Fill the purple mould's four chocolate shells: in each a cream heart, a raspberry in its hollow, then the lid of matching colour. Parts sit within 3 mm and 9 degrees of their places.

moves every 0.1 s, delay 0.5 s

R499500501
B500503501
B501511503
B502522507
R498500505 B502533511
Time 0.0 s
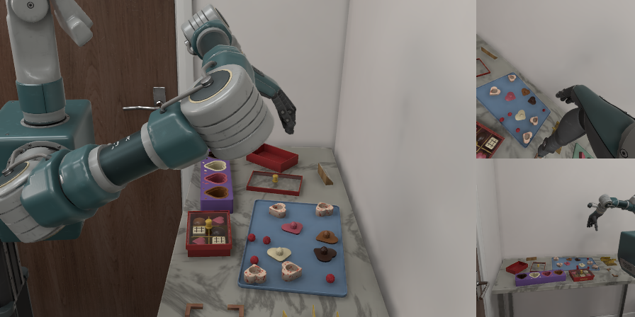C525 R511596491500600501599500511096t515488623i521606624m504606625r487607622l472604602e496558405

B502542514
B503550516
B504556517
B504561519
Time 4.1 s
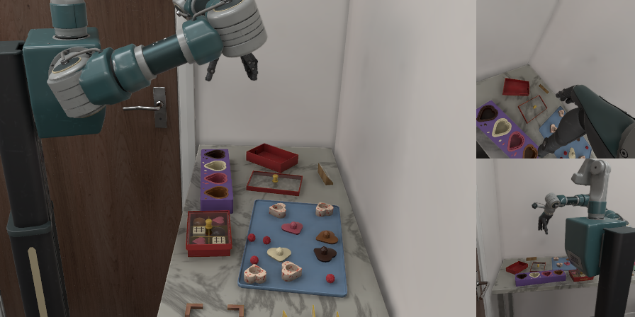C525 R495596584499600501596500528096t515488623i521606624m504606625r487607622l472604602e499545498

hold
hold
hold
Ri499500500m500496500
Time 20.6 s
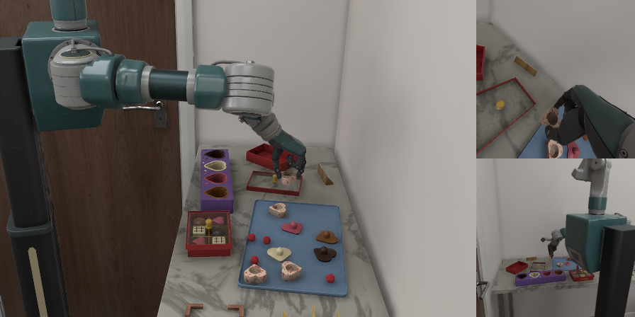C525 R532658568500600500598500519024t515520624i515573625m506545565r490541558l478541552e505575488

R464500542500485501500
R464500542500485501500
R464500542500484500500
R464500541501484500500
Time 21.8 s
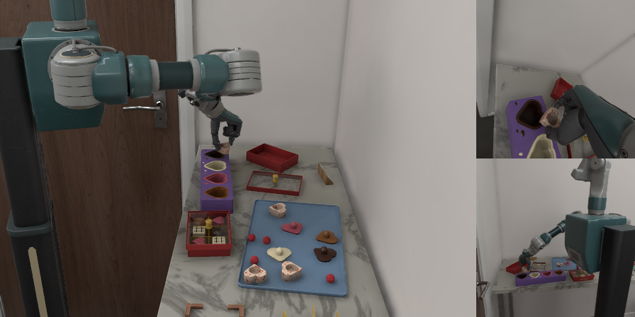C525 R487659618500600499563500578024t515520624i515573625m506545564r490541558l478541552e500580526

hold
R498500500
hold
R499500500
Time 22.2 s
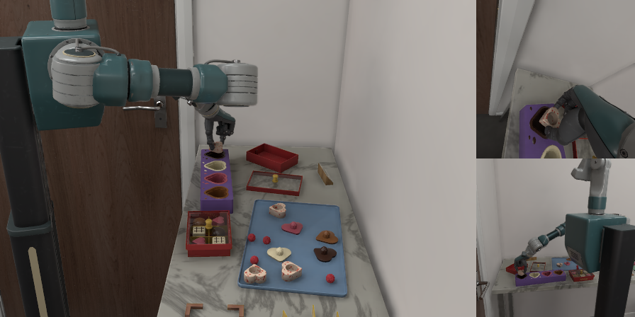C525 R484661622500600500551500586024t515520624i515573625m506545564r490541558l478541552e499586526

hold
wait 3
R499500499
hold
hold
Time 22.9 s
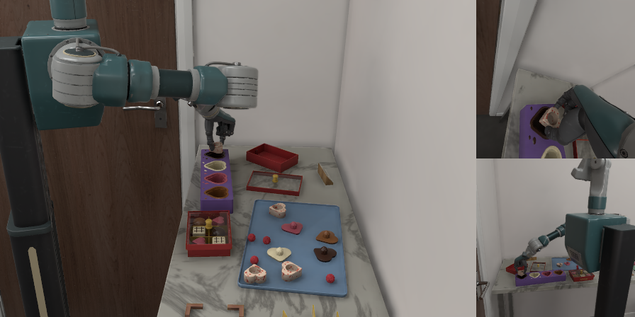C525 R484661621500600500551500586024t515520624i515573625m506545564r490541558l478541552e499586526

hold
R497503500
R496506499
R496508499
R498508499
R499506500
R499504500t501505499i501494499r500501499
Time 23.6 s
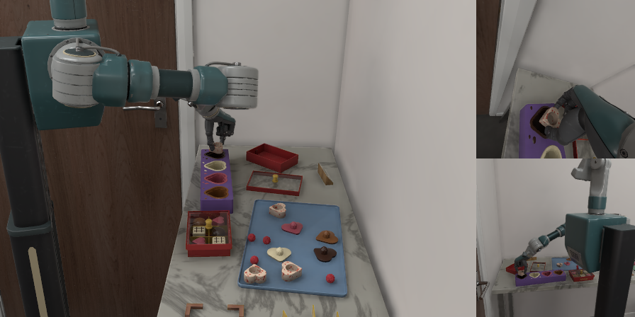C525 R484662621500600500551500586024t515520624i515573625m506545564r490541558l478541552e499586526

R499503500t500502500i500498500r500501500
Rt500499500i500501500r500499500
Rt500499500i500502500r500499500
Rt500498500i500502500
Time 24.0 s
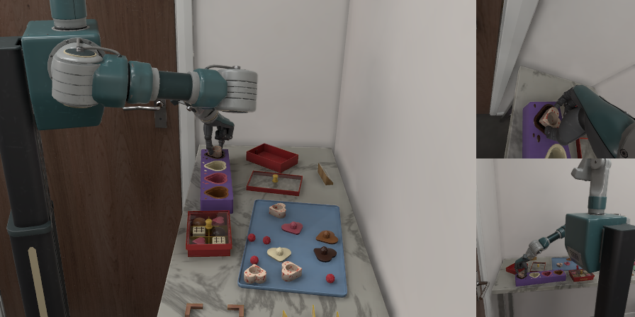C525 R483665621500600500551500586024t515520624i515573625m506545564r490541558l478541552e499588526

Rt500498500i500502500
R499500500499500500500t500495500i500505500m500500502r500500502l500499501
Rt500494500i500506500m500499505r500498503l500499504
Rm500499507r500499506l500499503
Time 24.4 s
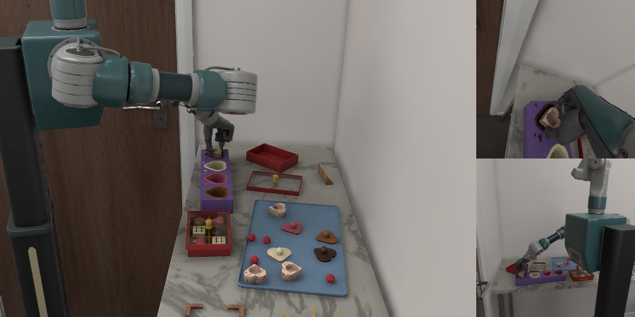C525 R483666621500600500551500586026t515518624i515575625m506545564r490541558l478541552e499589526

Rm500499507
R499498500l501498503
R499494500m500500503r500500502
R500489498500501500500r500500502l501499503
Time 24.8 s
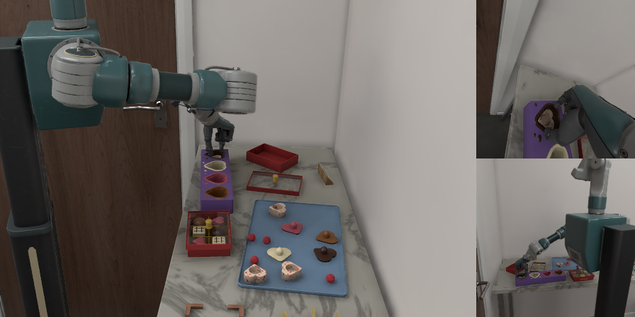C525 R483666621500600499551500586033t515514624i515579625m506544566r490541559l478540553e499589526

R504485491r500500502
R510484482500501500500
R517488470l500500501
R521492462500501500500l500500501
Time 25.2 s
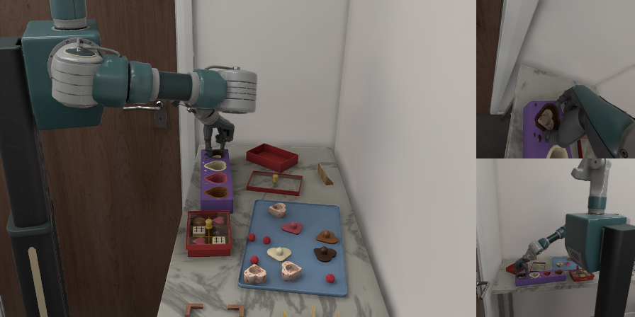C525 R483665621500600499551500586036t515512624i515582625m506543573r490540564l479539557e499588526

R523496459
R523499459500501500500
R524500458
R524500459500501500500
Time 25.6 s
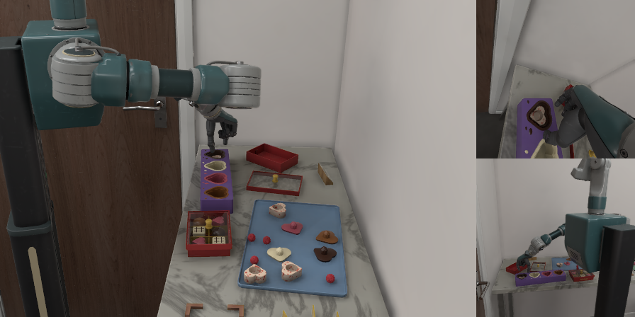C525 R487659614500600499552500585036t515512624i515582625m506543574r490540566l479539558e502583518

R523500459
R523500459499501500500
R523499459
R523500459500501500500
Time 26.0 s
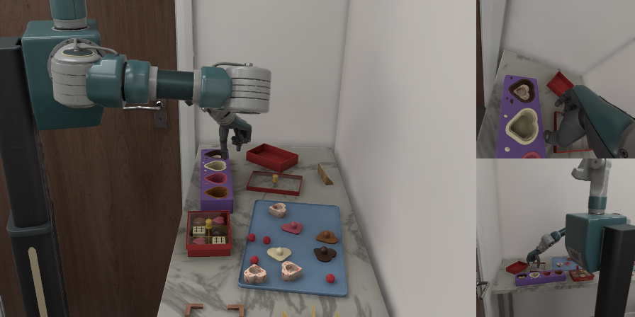C525 R499658596500600500554500584036t515512624i515582625m506543574r490540566l479539559e505580499

R524500459500501500500
R523500459499501500500
R523501459
R522504461500501500500
